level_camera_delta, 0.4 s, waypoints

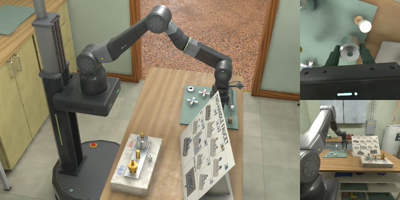R 321 1102 1354, 0 100 0, 18 0 -98, 46. Base. Camera 1171, 0 61 79, 100 0 0

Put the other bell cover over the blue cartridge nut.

R398408474500500500490 B500500500
